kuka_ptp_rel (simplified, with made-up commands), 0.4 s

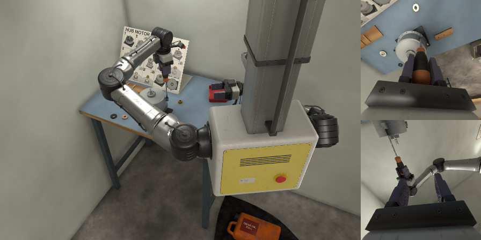R joints 47 27 -56 111 110 -33 -48, 452 63 1008, -3 100 0, -100 -3 0, 56. L joints 104 47 -93 91 100 -97 156, 564 285 1070, 0 0 -100, -93 -38 0, 29. Torso joints 272. Base. Camera -668 272 1922, 72 -3 -69, -8 -100 -4

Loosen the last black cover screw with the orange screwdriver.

L: PTP_REL {A1 0.08, A2 -0.17, A3 0.24, A4 -0.47, A5 0.12, A6 -0.44, A7 2.29}
L: GRIP(23.0)
